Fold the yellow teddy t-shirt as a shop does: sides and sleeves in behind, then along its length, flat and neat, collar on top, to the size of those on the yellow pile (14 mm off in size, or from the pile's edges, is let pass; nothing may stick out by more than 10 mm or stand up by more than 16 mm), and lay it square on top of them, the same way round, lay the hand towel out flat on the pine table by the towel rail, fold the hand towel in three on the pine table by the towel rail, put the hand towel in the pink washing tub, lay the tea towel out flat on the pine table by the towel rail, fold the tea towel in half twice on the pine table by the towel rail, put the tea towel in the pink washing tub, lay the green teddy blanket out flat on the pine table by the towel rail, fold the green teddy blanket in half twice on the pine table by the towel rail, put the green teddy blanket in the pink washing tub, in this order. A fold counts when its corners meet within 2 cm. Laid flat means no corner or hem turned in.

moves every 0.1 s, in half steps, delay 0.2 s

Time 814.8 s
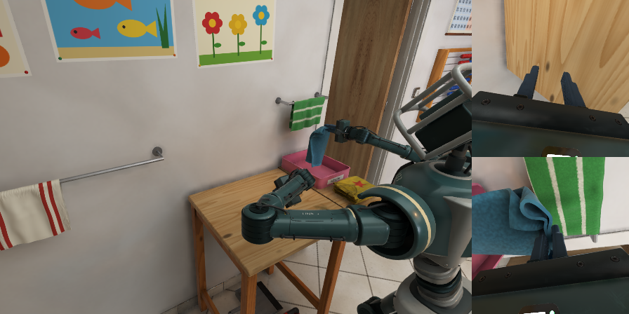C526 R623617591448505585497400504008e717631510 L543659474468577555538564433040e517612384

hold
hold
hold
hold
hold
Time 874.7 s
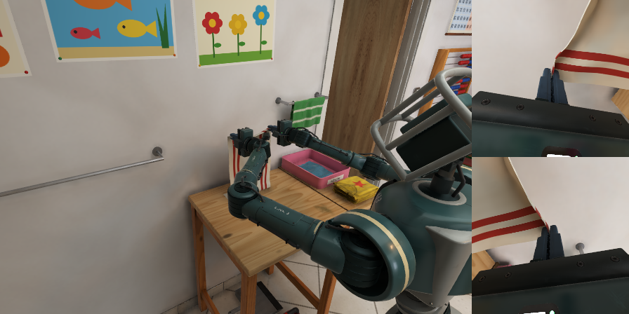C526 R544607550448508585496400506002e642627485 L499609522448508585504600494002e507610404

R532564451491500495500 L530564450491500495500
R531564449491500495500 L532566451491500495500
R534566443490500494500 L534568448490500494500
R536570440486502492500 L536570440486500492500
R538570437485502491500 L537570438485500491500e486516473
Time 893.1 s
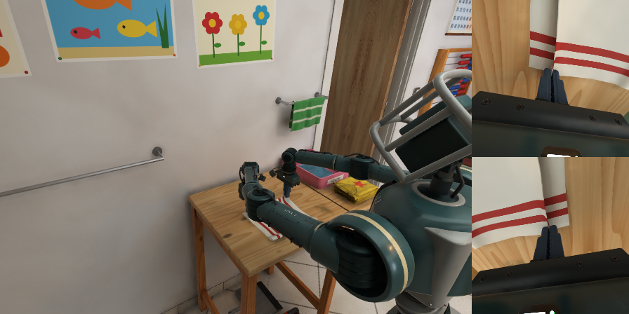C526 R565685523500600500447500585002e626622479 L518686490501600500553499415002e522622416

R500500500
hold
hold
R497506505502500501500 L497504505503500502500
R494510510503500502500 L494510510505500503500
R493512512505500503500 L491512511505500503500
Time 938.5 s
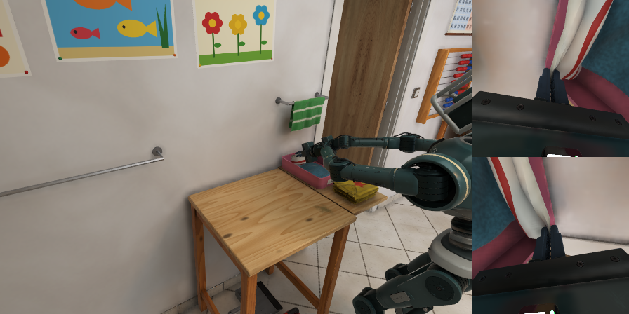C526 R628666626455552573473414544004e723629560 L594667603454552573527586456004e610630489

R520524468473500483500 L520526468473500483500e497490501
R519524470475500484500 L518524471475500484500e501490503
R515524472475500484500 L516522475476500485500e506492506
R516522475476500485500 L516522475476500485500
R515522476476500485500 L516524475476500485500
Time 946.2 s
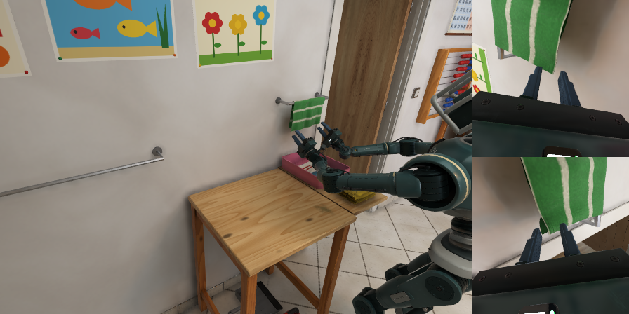C526 R626625621453454575524411461032e723634558 L584629592453454575476589539029e601637478

R490492515 L489492521
R492492512502500501500 L491490514502500501500
R496488507503500502500 L496488507503500502500
R498488503503500502500 L498488503503500502500
R498486503503500502500 L498488503503500502500
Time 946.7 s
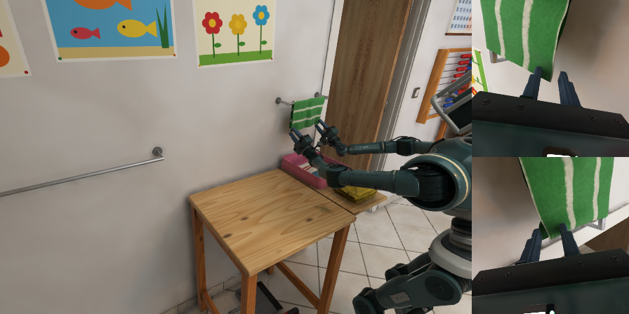C526 R624623625454452575525412460032e717632556 L580627598454452575475588541029e606634484

R498488503503500502500 L499490502503500502500
R498492503503500502497 L499492502
R499494502 L499492502502500501500
R499494502502500501500 L499492502
R499496502 L499496502502500501500
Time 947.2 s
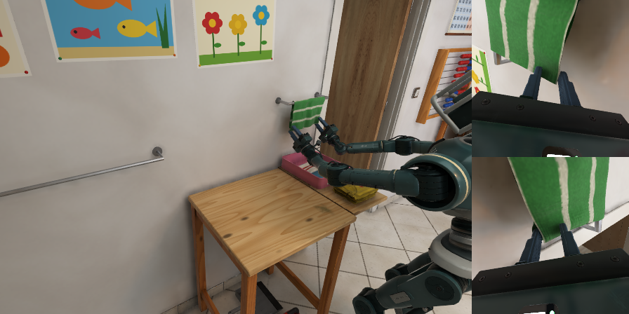C526 R623620626455449573527414457029e715631555 L580624598455449573473586543029e607634486

hold
hold
hold
hold
R500500500 L500500500
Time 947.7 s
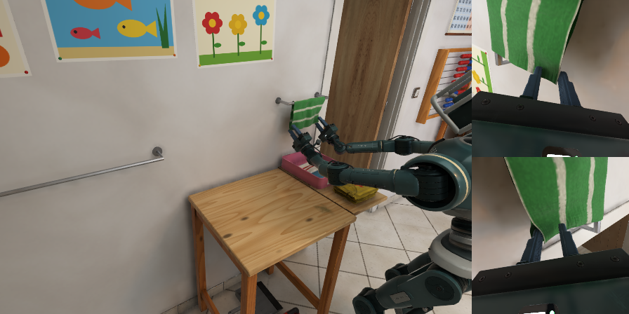C526 R623619626455449573527414456029e715631555 L580623599455448573473586544029e608633486

hold
hold
R500500500500500500508 L500500500500500500508
R501496498 L501496498
R501494498500500500510 L502494497500500500510
R501492498 L502492497
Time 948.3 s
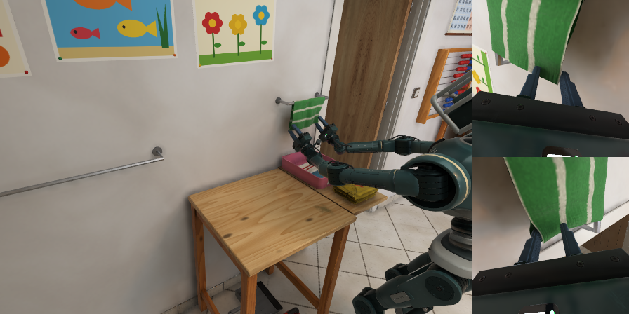C526 R623619626455449573527414456037e715631555 L580623599455448573473586544037e608633486

R503492499500500500508 L501494498500500500507
R503492499 L499494497
R502492497 L502492497
R502494494 L504492493
R505494492 L505494492
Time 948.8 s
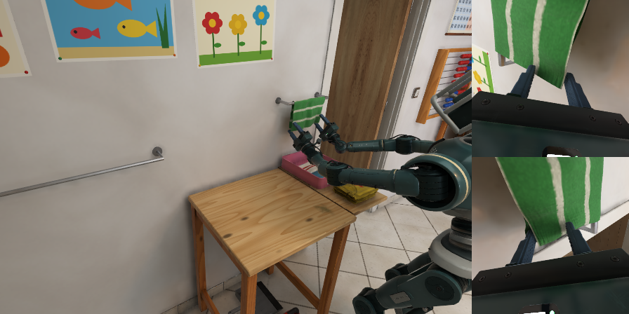C526 R624617626455449573527414457052e716630556 L580621598455448573473586544051e606633485

R505494492 L505496492
R507496493500500500497 L505496492
R506498490500500500509 L506498490
R508498488e512494508 L506498490
R508498488 L508498488
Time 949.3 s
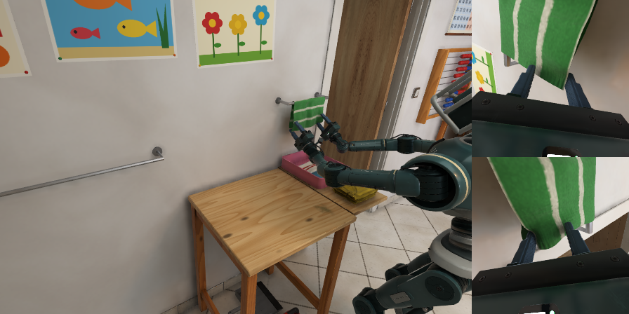C526 R625615623455449573527414457051e720630558 L582620595455448573473586544051e603633482

R506496490 L508496488
R506498490 L508498488
R506498490 L505498489e489492495
R504500493 Le493494496
L501498498
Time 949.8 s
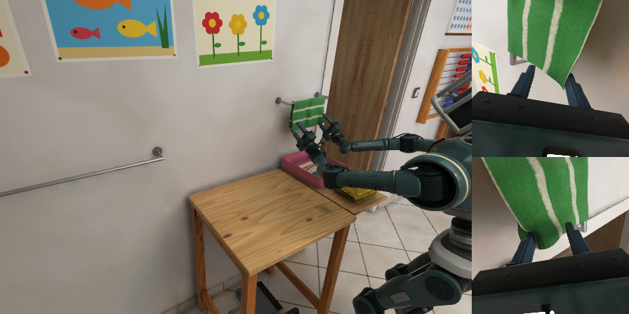C526 R627615620455449573527414456051e723629559 L584619592455449573473586544051e601634480

hold
R500500500
hold
hold
hold
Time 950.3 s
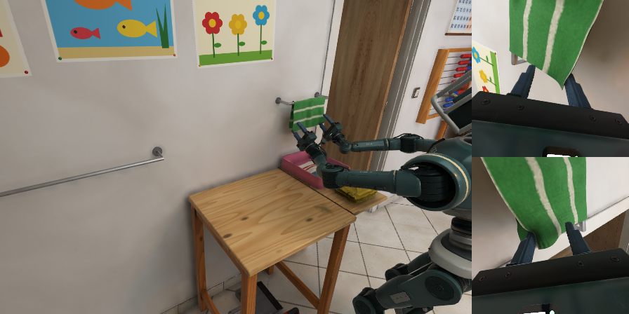C526 R627615620455448573528414456051e723630560 L584619592455448573473586544051e600633479

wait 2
R503500495500500500497 L503500495500500500496
R506502490500500500495 L505500492500500500494
R508504488 L508500488
R506504490 L508500488
R506502490 L506500490
R506502490500500500490 L506500490500500500491
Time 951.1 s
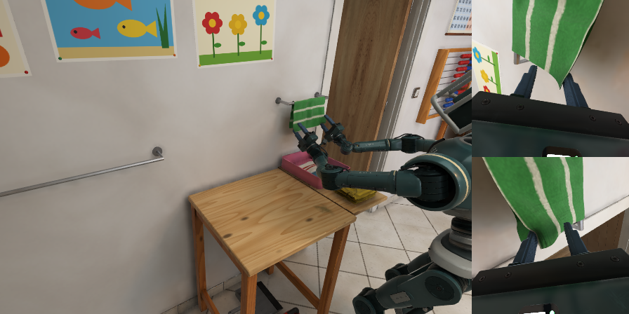C526 R628615618455448573528414456046e725630560 L585619590455448573473586544045e599633478

R504504493 L504504493
R501506498500500500492 L501506498500500500492
R499506502 L498508503
R498506503500500500492 L500506504500500500493
R499506502 L501506503
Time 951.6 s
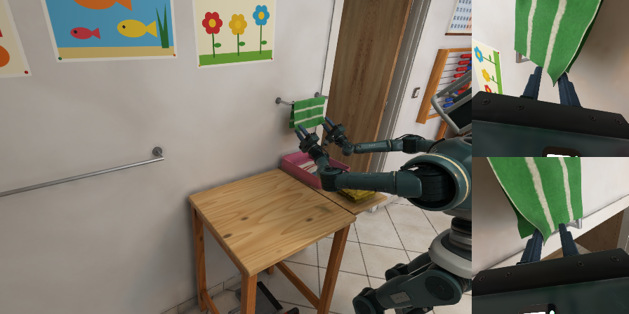C526 R629616616455448573527414456029e727631560 L586620589455449573473586544029e598634476

R499504502 L499506502
R499502502
hold
hold
hold
R499504502500500500489 L499504502500500500489
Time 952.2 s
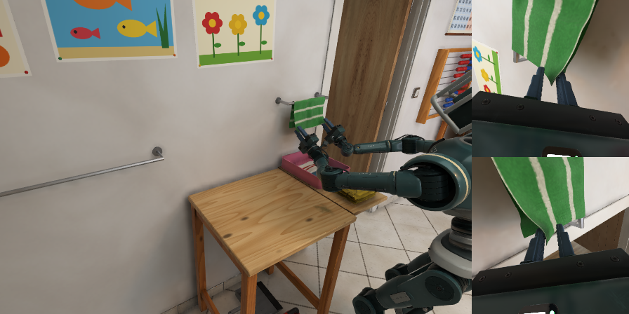C526 R629617617455448573527414456021e726631560 L586621589455449573473586544022e599635477

R497508505500500500478 L498510503500500500478
R496508507 L497512505
R494506506 L497510505
R498504503 L498506503
hold
hold
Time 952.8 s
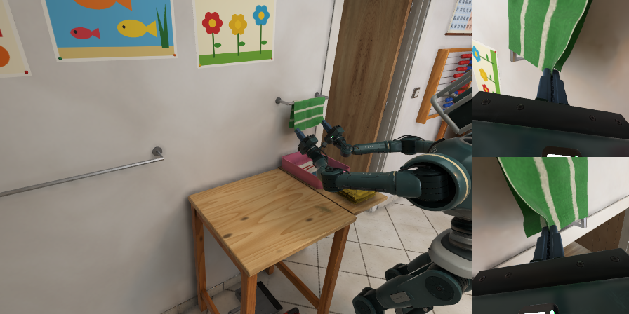C526 R628619618455448573527414456002e725632559 L585623590455448573473586544002e600635478

hold
hold
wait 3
R511488483497500498500 L511486483497500498500
R521478466492500495500 L523472465492500495500
R527470458490500494500e549484519 L526464455490500494500
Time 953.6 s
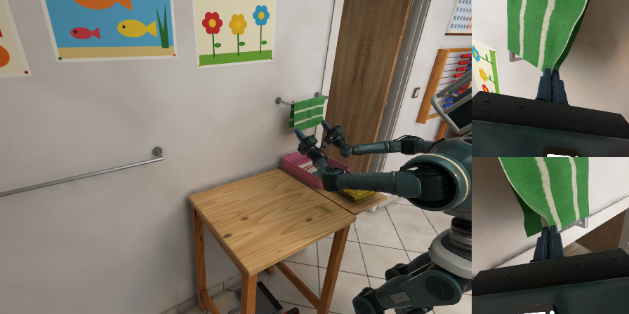C526 R629618617454450573527414457002e726632560 L586623589454450573473586543002e599635476

R526466459490500494500 L525462457492500495500e466482464
R521456466488500492500 L520450465490500494500e469470471
R520444472485500490500 L518436471486500491500e473464476
R517436473483502489500 L517430473485500490500e477460481
R516434475485502490500 L517430473485500490500e481458485
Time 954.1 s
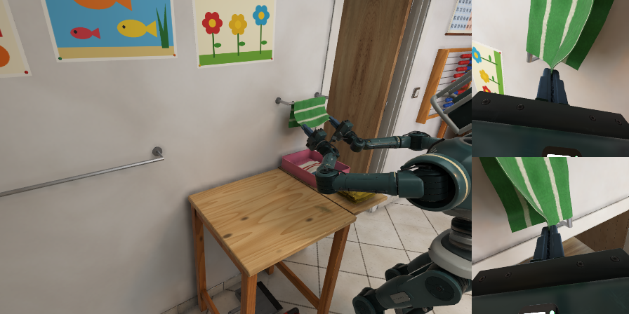C526 R635609607451460577522409466002e736628564 L592612579452459578479591534002e591631468

R516436475485500490500 L517430473485500490500e483450489
R516434475483500489500 L517430473483500489500
R513430480483500489500 L514428478483500489500
R509430486483500489500 L510426485483500489500
R506430490481500488500e496440500 L508426488481500488500e500468504
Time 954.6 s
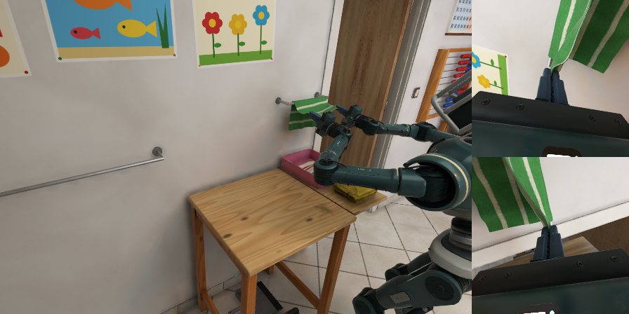C526 R639591600449476582512403480002e741617566 L596593572449476582487597520002e586619464

R508428488481500488500e495436497 L508424488481500488500e501438506
R508428488481500488500e490438494 L509426486481500488500e504424505
R508428488481500488500e486442491 L510424485483500489500e510430506
R508428488481502488500e484440488 L510426488481500488500e515436510
R509428486481500488500 L509426486481500488500e518436509
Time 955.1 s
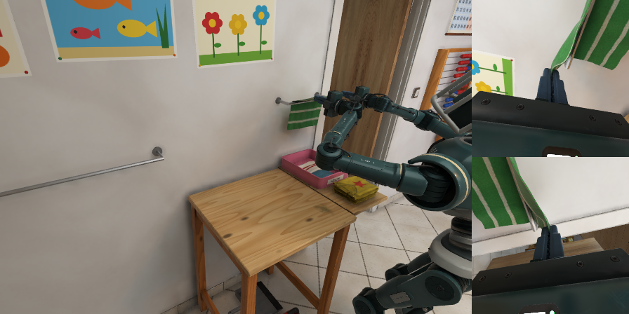C526 R642571597447496585502400496002e740601566 L599573568447496585498600504002e586604465

R508432484483500489500 L510430485483500489500
R510436485484500492500 L510436485485500490500
R509440486484500492500 L509440486485500490500
R509440486485500490500 L509440486485500490500
R510440485485500490500 L511440486485500490500
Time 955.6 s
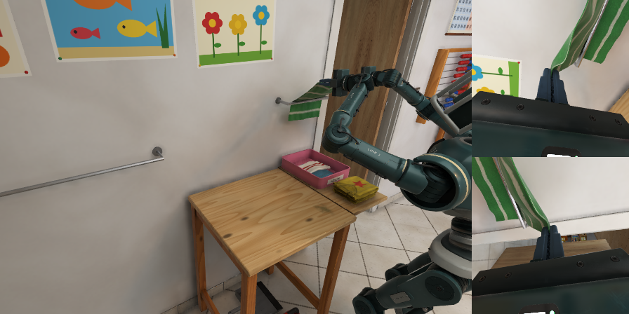C526 R644553593448514584493401512002e735586562 L601554564448514584507599488002e591588468

R510438485485500490500 L511438483485500490500
R510438485483502489500 L510440485483500489500
R510442485485502490500 L510444485485500490500
R505466489492500495500 L506466490492500495500
R502488497
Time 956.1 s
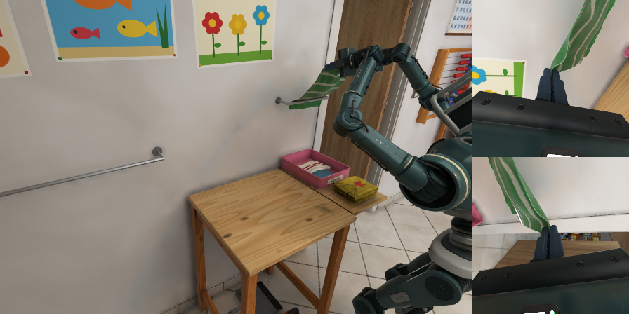C526 R646536589450532581483405527002e729572554 L604538561450532581517595473002e600574471

L498500503
hold
hold
hold
hold
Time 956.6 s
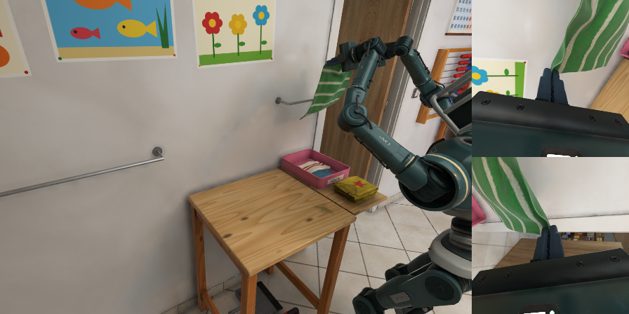C526 R647533588450534580482406529002e727568551 L604535560451534580518594471002e603570472

hold
hold
hold
hold
hold
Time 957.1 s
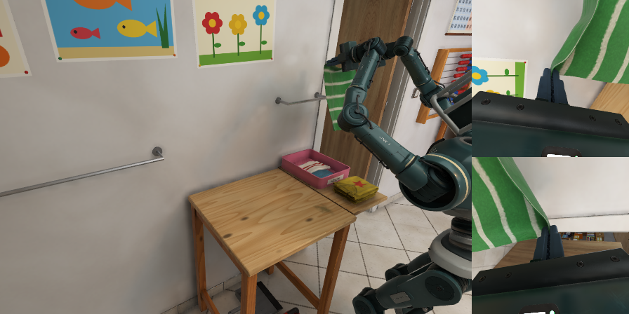C526 R647534588450534580482406529002e727568551 L604535560451534580518594471002e603570472

hold
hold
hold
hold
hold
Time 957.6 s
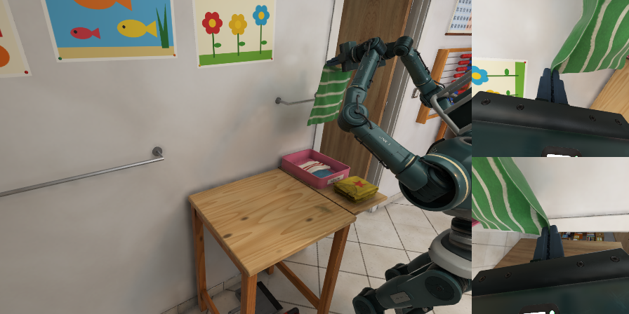C526 R647534588450534580482406529002e727568551 L604535560450534580518594471002e603570472

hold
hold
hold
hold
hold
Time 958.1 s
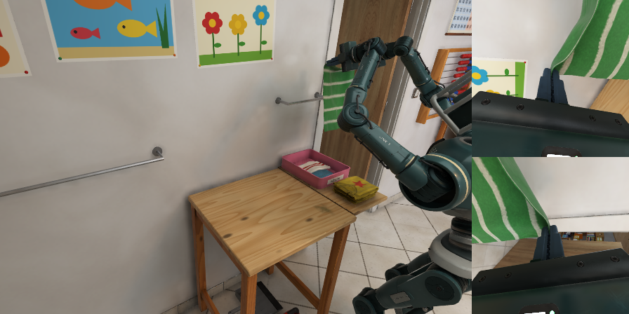C526 R647534588450534580482406529002e727568551 L604535560450534580518594471002e603570472

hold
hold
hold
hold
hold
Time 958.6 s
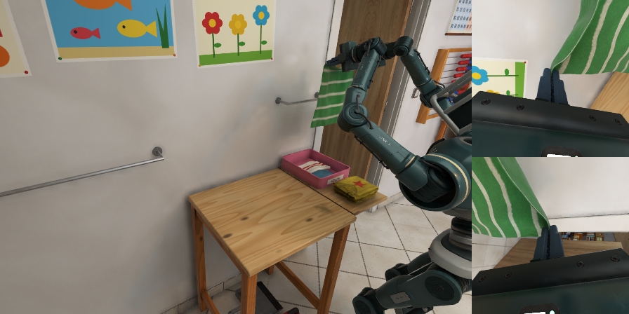C526 R647534588450534580482406529002e727568551 L604535560450534580518594471002e603570472

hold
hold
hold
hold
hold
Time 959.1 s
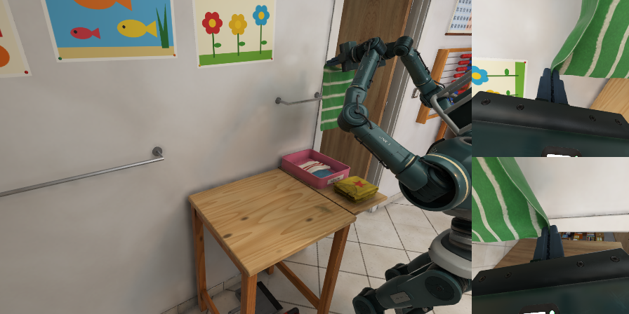C526 R647534588450534580482406529002e727568551 L604535560450534580518594471002e603570472

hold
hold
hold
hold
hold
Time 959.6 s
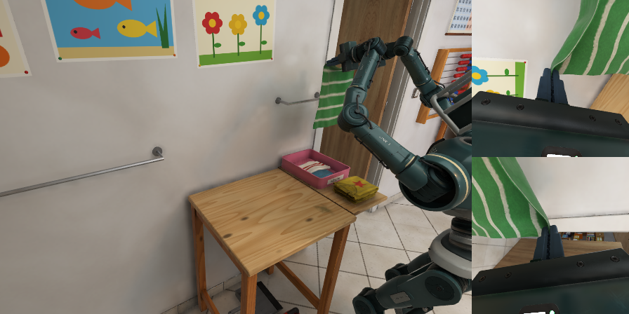C526 R647534588450534580482406529002e727568551 L604535560450534580518594471002e603570472

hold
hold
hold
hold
B500501500
